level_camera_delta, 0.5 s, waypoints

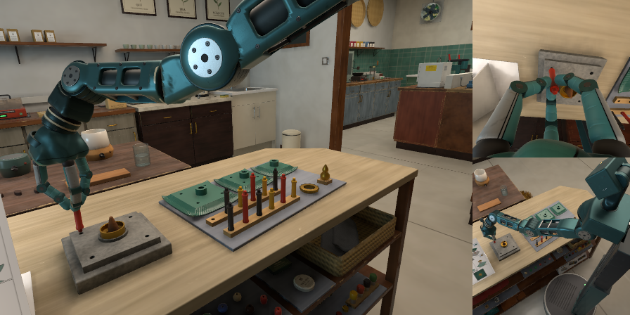R -344 247 518, 1 100 0, 97 -1 26, 8, tips 0 -9 152, 14 8 152, -11 6 152. Base. Camera 360, -1 30 95, 100 4 0

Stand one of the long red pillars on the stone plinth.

R500514500500500500492t500509496i485493492m514495492 B500500500
